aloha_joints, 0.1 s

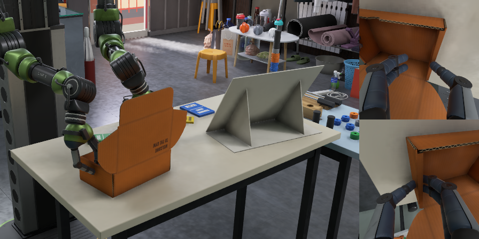R joints -15 7 78 -28 -73 -72, 560 -112 868, 27 30 -92, -19 95 25, 4, tips 0 -13 144, 12 7 146, -12 8 146. L joints -22 4 88 -31 -92 -53, 525 93 903, 34 -18 -92, -11 97 -23, 44, tips 0 31 145, 12 -31 147, -12 -30 146. Torso joints 785. Base. Camera 1690 -741 1555, -71 60 -38, 63 77 3
[-0.391, 0.070, 1.528, -0.544, -1.604, -0.932, 0.35, 0.000, 0.031, 0.145, 0.012, -0.031, 0.147, -0.012, -0.030, 0.146, -0.264, 0.119, 1.364, -0.495, -1.275, -1.254, 0.03, 0.000, -0.013, 0.144, 0.012, 0.007, 0.146, -0.012, 0.008, 0.146, 0.785, 0.000, 0.000, 0.000]

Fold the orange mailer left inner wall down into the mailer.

[-0.388, 0.077, 1.466, -0.537, -1.557, -0.911, 0.36, 0.000, 0.032, 0.145, 0.012, -0.030, 0.147, -0.012, -0.031, 0.146, -0.262, 0.123, 1.359, -0.491, -1.274, -1.256, 0.00, 0.000, 0.007, 0.135, 0.012, -0.010, 0.137, -0.012, -0.012, 0.136, 0.784, 0.000, 0.000, 0.000]
